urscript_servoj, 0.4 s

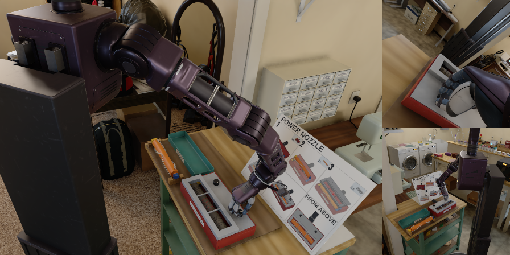R joints 22 59 -73 48 -65 71 17, 210 -434 74, 0 0 -100, -66 75 0, 12, tips 17 27 103, 20 50 104, 4 54 105, -8 36 47, -18 35 43. Torso joints 934. Base. Camera -481 -496 854, 78 29 -56, 37 -93 4
servoj([0.3813, 1.0325, -1.2663, 0.8397, -1.1347, 1.2460, 0.3053])
rq_move(216)
set_thumb([0.017, 0.027, 0.103])
set_index([0.020, 0.050, 0.104])
set_middle([0.004, 0.054, 0.105])
set_ring([-0.008, 0.036, 0.047])
set_little([-0.018, 0.035, 0.043])
set_torso([0.934])
set_base([0.000, 0.000, 0.0000])

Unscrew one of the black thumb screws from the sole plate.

servoj([0.5305, 1.0487, -1.5005, 1.1959, -1.7241, 1.2527, 0.0894])
rq_move(250)
set_thumb([0.010, 0.031, 0.102])
set_index([0.019, 0.051, 0.104])
set_middle([0.005, 0.050, 0.103])
set_ring([-0.009, 0.035, 0.047])
set_little([-0.018, 0.035, 0.042])
set_base([0.000, 0.000, 0.0003])
